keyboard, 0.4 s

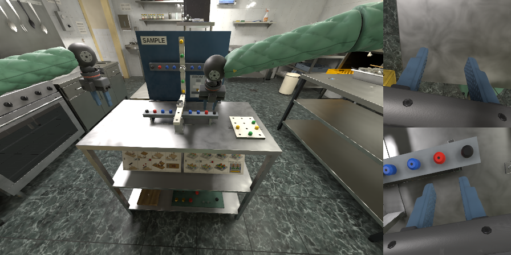R 89 306 571, 1 94 34, 100 1 -4, 32. L -433 289 579, 0 100 0, 99 0 -15, 50. Camera 431, 0 60 80, 100 0 0

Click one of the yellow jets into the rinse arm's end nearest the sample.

R> d87 f29 s17
